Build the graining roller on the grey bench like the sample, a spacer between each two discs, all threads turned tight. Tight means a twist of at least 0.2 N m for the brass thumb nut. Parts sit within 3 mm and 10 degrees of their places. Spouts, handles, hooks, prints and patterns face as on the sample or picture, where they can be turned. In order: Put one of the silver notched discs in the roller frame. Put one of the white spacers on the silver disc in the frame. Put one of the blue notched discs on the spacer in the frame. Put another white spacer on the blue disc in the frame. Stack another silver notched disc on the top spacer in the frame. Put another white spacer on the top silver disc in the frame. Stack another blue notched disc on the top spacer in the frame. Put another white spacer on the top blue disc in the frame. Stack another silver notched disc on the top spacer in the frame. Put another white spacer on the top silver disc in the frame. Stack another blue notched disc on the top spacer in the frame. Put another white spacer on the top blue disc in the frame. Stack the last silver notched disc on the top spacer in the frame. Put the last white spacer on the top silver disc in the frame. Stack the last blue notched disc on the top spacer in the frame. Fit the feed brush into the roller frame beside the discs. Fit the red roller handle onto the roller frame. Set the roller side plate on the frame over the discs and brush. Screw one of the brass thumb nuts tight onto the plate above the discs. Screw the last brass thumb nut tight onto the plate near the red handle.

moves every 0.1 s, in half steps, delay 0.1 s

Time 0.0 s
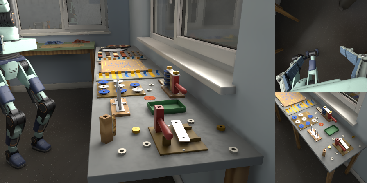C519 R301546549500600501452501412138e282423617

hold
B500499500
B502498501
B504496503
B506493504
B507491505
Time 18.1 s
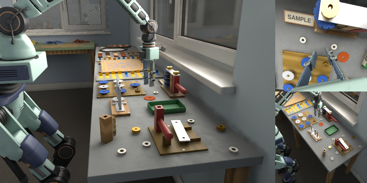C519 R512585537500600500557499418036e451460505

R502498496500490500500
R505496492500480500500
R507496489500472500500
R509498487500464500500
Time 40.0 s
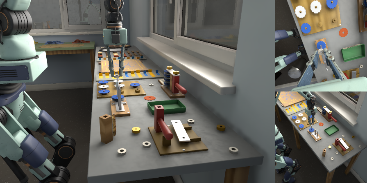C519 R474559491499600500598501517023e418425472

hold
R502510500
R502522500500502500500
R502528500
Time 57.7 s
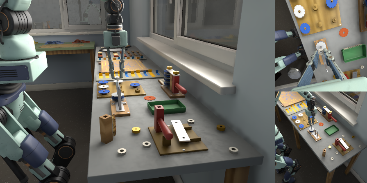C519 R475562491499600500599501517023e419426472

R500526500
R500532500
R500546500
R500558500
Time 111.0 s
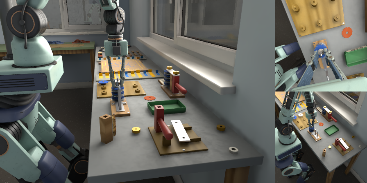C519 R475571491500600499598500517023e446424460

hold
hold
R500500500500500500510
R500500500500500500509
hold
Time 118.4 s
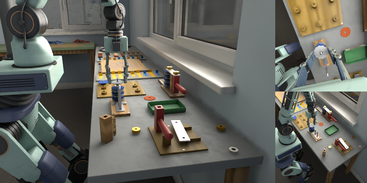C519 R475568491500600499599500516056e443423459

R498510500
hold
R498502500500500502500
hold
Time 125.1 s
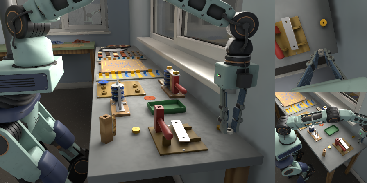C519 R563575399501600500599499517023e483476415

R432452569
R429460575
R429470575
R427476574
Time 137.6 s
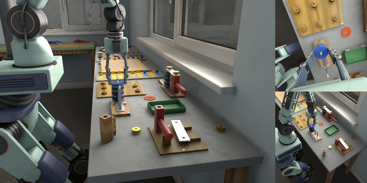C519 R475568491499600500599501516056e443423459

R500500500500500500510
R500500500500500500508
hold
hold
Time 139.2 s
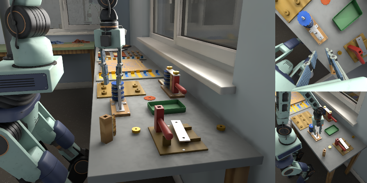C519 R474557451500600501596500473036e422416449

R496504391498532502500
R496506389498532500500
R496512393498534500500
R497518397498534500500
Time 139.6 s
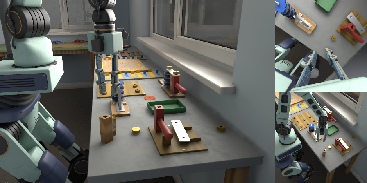C519 R473558427500600501586500450036e424416443

R498522413496528500500
R498528443496518500500
R499526472498510500500
R501516490
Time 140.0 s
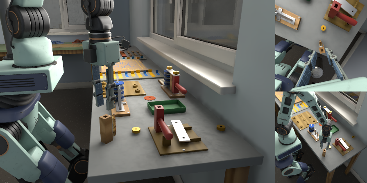C519 R472564412500600501576500435036e430419435

hold
hold
hold
R500522500
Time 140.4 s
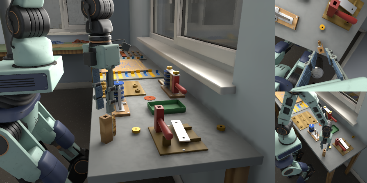C519 R472565411500600500575500434036e432420434

R500542502500502502500
R500550502
R500544500
R498530500
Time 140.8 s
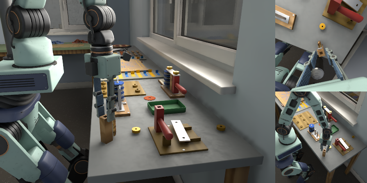C519 R472573411499600500575501434036e438423430

R500514500
hold
hold
R500500500498500500481
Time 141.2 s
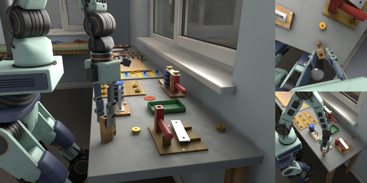C519 R472576411499600500575500434036e442425428

hold
hold
hold
hold
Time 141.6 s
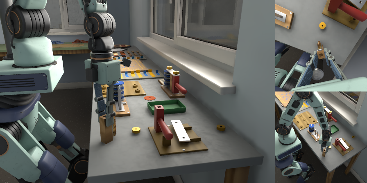C519 R472576411500600499575500434025e442425428

R500500500500500500492
hold
hold
R500476500500496500500
R500448502500492500500
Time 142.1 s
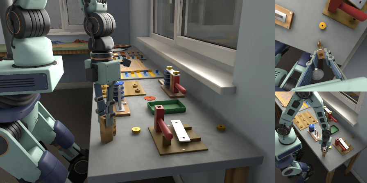C519 R472576411500600499575500434024e442425428

R499424510500484500500
R502412518502474500500
R502408534502468500500
R504414551500468502500
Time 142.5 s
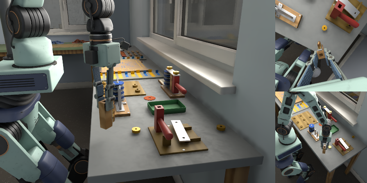C519 R472561413500600499582500443024e428418436

R506428571500468502500
R509444585502468500500
R508464595502468500500
R509476600502468502500
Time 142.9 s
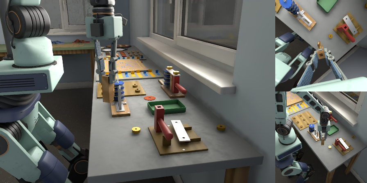C519 R473545427500600499593499464024e413415449

R511488604502468502500
R512496606504468500500
R510500606504468500500
R510502606502468500500
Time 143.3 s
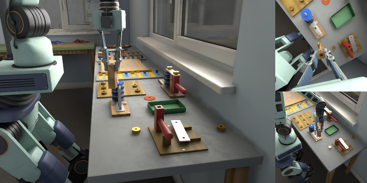C519 R475542449499600499599500488024e409414453

R509508602502468500500
R510516592504472500500
R508526559504480500500
R503530530502486500500
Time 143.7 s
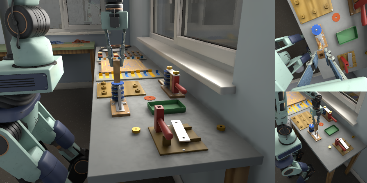C519 R477543468499600498600501508024e415415453

R501520510
R500508502
hold
hold
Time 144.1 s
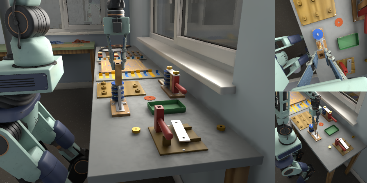C519 R478548474499600499599501517024e420415453

R500512502500498500500
R500526502
R500542502
R500552502
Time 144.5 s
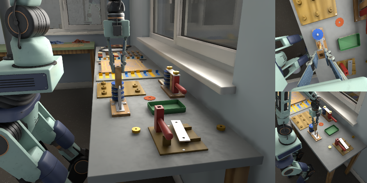C519 R477550474499600499598501518024e423416452

R500564500
R500572500
R500568502e571526498
R500554502
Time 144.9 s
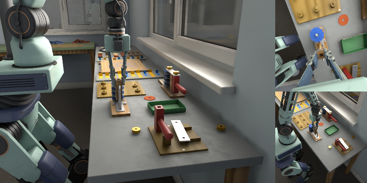C519 R477564474499600499598501518024e437420452

R500532500
R500514500
R500504500
hold
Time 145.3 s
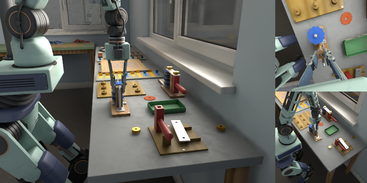C519 R477572474499600499598501518024e445424452

hold
R500500500500500500510
R500500500500500500508
hold
hold
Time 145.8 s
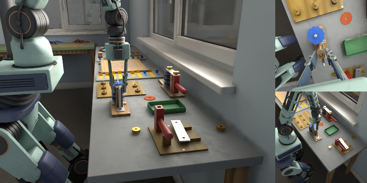C519 R477572474499600499598501518032e445424452

R500488500500500500504
R500464500
R505442492
R514432479
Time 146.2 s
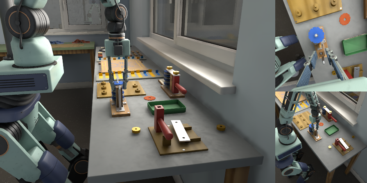C519 R478567474499600499598501518037e442422451

R531444459
R549470435
R563490420
R566498415500500500500
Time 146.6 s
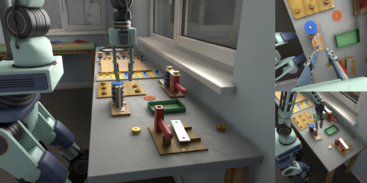C519 R486557464499600500598501518037e433419447

R564500414500500498500
R562502416
R564502414
R563504418
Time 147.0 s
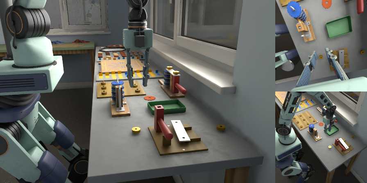C519 R500557445500600501598500518037e440422439

R561510420
R561516422
R547520439
R528526463498502498500
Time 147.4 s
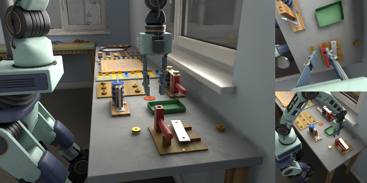C519 R513560428499600501598500518037e449428430

R512522485
hold
R502500500
R500500500
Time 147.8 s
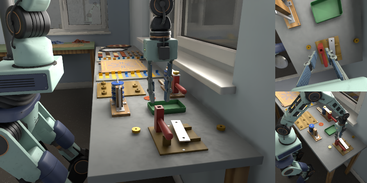C519 R515563425500600500599500517037e453432427

hold
R500510500
R500528502
R500552502500502500500
R500570500
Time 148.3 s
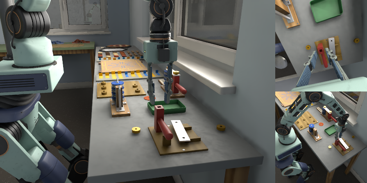C519 R516566425500600500599500517037e454433427

R500568500
R500554500
R500534500500500500500
R500518500
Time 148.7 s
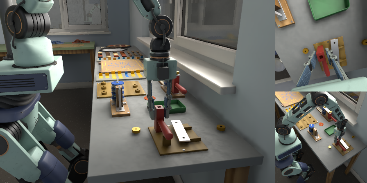C519 R515580425500600500599500516037e462440425

R500508500
hold
hold
R500500500500500500480
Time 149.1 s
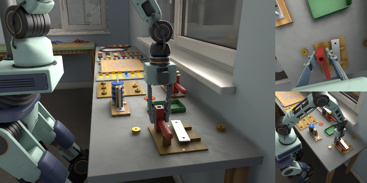C519 R515582425500600500599500516037e464441424

hold
hold
hold
hold
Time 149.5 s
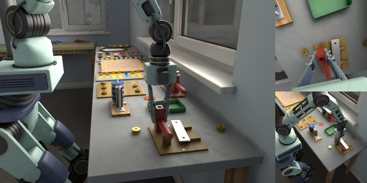C519 R515582425500600500599500516025e464441424

hold
hold
hold
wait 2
R500476500
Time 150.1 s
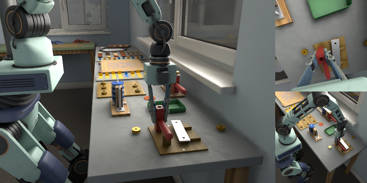C519 R515582425500600500599500516024e464441424

R500448500
R498422504
R491408509
R477406526
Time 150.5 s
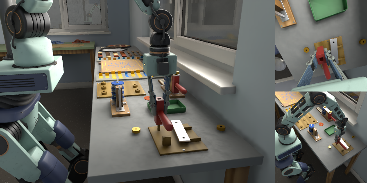C519 R515575425500600500599500516024e458436426

R461418542
R448436555
R438450566
R434466573502498502500
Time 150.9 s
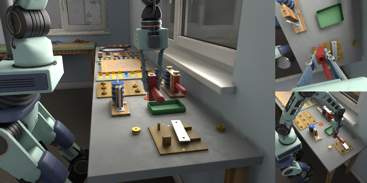C519 R508554434501600500599499516024e443424433

R433476577
R431486577
R431492575
R433498575
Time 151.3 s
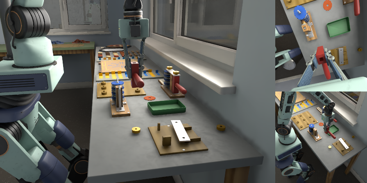C519 R493549450500600500599500517024e429418443

R438504570
R454514549
R475520529
R491514511
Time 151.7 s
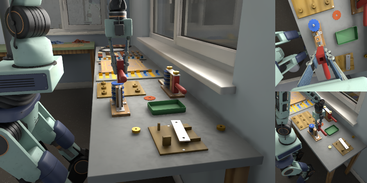C519 R481549463500600500599500517024e421416450

hold
R500500500
hold
R502502500
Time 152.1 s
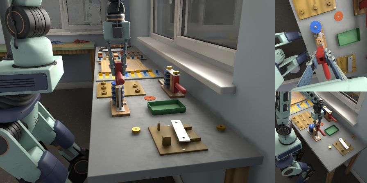C519 R479551465500600500599500517024e422416450

R502512500
R502524500498500502500
R502528500
R502530500
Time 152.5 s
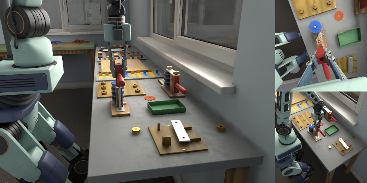C519 R479554465499600500599501517024e426417449

R500538500
R500552500
R500566500
R500574500
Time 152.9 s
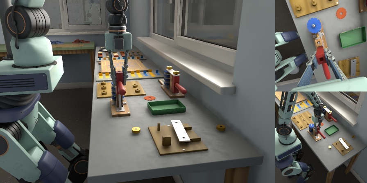C519 R479561465499600499599501517024e435420447

R498568500
R498556500
R500532500
R500514502
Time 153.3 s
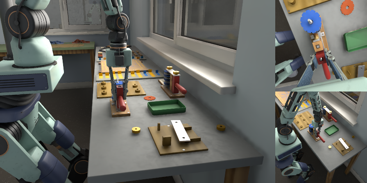C519 R479578465499600499599501517024e451426448

hold
R500502500
hold
R500502498500500500500
hold
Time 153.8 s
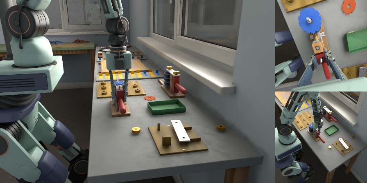C519 R479579465499600499599501517024e452427449

R500500500
hold
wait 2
R500500500500500500510
R500500500500500500508
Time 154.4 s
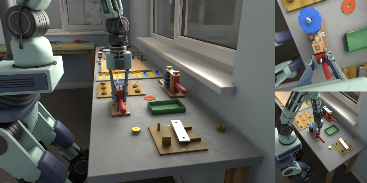C519 R479579465499600499599501517024e452427449

hold
hold
R500498500500500500512
R500480500
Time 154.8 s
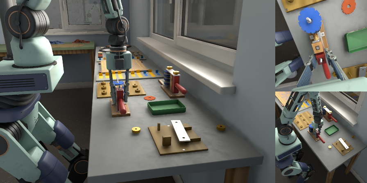C519 R479579465499600499599501517033e452427449

R500456500
R500426498
R500408498
R520418480
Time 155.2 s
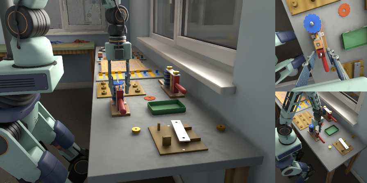C519 R479570465500600499599501517045e443423446

R545444459500502500500
R569472441500504502500
R578490430500504502500
R581502426500504500500
